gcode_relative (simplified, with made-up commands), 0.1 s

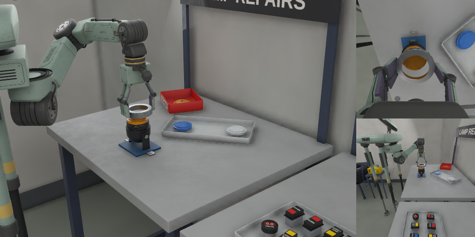R 538 -29 138, 1 0 -100, 97 24 1, 83. Base. Camera 274 -1301 615, 28 89 -37, 95 -31 -3

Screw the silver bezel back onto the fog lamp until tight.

G91 G1 X-1.5 Y0.7 Z-0.7 A0.0 B0.1 C0.6 S70.3
